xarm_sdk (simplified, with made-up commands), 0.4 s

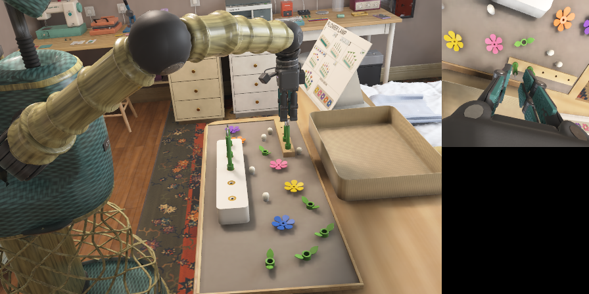R 772 1 152, 0 0 -100, 0 100 0, 25. Base. Camera 615 -1110 673, -4 87 -49, 100 0 -9
arm.set_servo_cartesian([772.4, 1.5, 151.7, 180.0, 0.1, -179.8])
arm.set_gripper_position(190)
base.move(0.0, 0.0, 0.0)

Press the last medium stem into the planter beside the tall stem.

arm.set_servo_cartesian([772.7, 2.8, 103.2, 179.9, 0.1, -179.8])
